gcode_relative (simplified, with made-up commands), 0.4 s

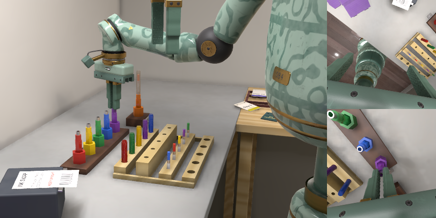R 384 -527 896, 1 -1 -100, 66 -75 1, 8. L 345 -40 1139, 0 0 -100, 0 -100 0, 110. Base. Camera 506 709 1238, -20 -94 -28, -98 21 2

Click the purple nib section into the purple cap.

T1 G91 G1 X1.1 Y-0.8 Z19.9 A0.0 B0.0 C0.0 S6.0
